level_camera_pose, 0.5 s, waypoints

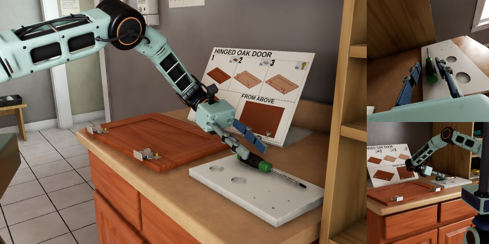R 160 316 802, 52 35 -78, -83 0 -56, 49. Base. Camera 378, -1 29 96, 100 3 0
R540579450552535422417500444049 B500500500

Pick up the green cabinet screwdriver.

R540584449552535422417500444049
